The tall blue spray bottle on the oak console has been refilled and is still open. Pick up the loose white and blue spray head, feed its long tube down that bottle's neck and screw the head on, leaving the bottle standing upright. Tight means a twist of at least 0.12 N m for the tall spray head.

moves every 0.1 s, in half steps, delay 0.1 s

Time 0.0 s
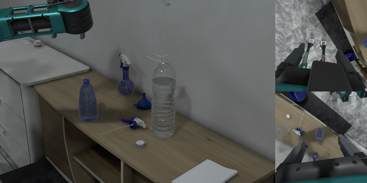C523 R437588586500600500401500514094e456554518 L343602632500600500599500486094e273558612

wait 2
R502500502500504500500
R505500505500510500500
R508500511502516498500
R513500514502520498500
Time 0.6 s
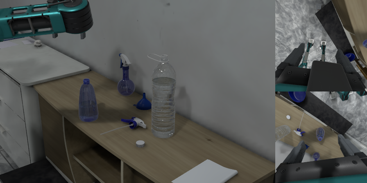C523 R438588586500600500402500519094e456554518 L343602632500600500599500486094e273558612

R515500515504526497500
R518500519504534497500
R521502522504538497500e501502514
R524502526506542499500e501506514
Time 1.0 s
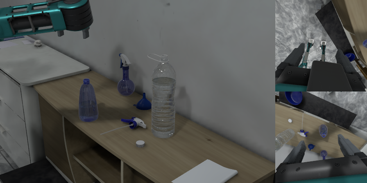C523 R441588590503600502409502541094e456553520 L343602632500600500599500486094e273558612

R526504527506548499500e500502512
R528504529505552497500e499496516
R529508533506556499500e500502520
R529512535508560498500e500508520
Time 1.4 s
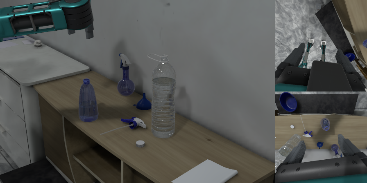C523 R447589597505600504430500572094e456553523 L343602632500600500599500486094e273558612

R532516536508562500500e499506525
R532516536508566500500e498506523
R532522536508570500500e499514525
R534528536511570502500e499518525
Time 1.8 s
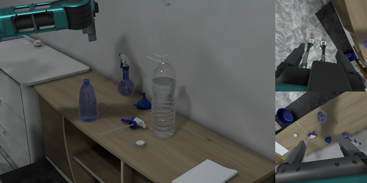C523 R453592604507600507467496594094e456554529 L343602632500600500599500486094e273558612

R535532534509572504500e498520523
R533536530509574506500e498524523
R534544526509576506500e498530519 Le498502500
R535550522507576505500e498532519 Le498500500
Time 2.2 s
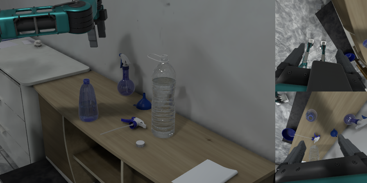C523 R462600612508599509529489595094e455559534 L343602632500600500599500486094e273558612

R536556515505576507500e495532515
R535562509505576507500e495536513
R535564503505576505500e496536509
R536568495503576505500e495538505
